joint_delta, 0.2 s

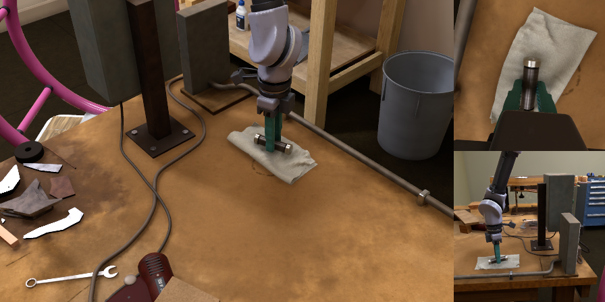R joints 50 64 -3 92 -1 28 -41, 596 -573 766, 1 0 -100, -40 -92 0, 21. Camera 635 -1478 1514, -12 75 -65, 99 12 -4

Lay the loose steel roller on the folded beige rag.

R500506500496501497501490
